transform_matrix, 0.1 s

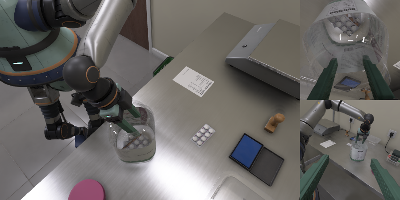R 258 -62 415, 17 94 -28, 98 -17 5, 80. L 444 436 178, 3 36 -93, -100 8 0, 48. Camera 694 478 665, -56 0 -83, 7 100 -4
right matrix: -0.001 0.985 0.173 0.258 0.283 -0.166 0.945 -0.062 0.959 0.050 -0.278 0.415; gripper: 0.080
left matrix: -0.075 -0.997 0.027 0.444 -0.930 0.080 0.358 0.436 -0.359 0.001 -0.933 0.178; gripper: 0.048

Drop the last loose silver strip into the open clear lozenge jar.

right matrix: -0.002 0.985 0.173 0.258 0.282 -0.166 0.945 -0.063 0.959 0.050 -0.278 0.415
left matrix: -0.075 -0.997 0.028 0.443 -0.930 0.080 0.358 0.420 -0.359 0.000 -0.933 0.217
